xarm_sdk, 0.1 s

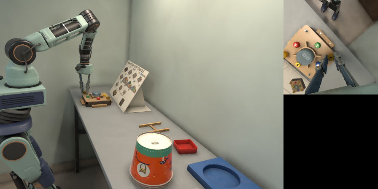R 454 327 73, 0 0 -100, -77 64 0, 24. Base. Camera -119 -1076 543, 58 75 -31, 80 -59 7
arm.set_servo_cartesian([453.9, 327.2, 72.9, 180.0, -0.1, -129.9])
arm.set_gripper_position(150)
base.move(0.0, 0.0, 0.0)

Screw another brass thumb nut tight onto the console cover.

arm.set_servo_cartesian([454.7, 326.7, 67.9, 180.0, -0.1, -129.9])
arm.set_gripper_position(115)
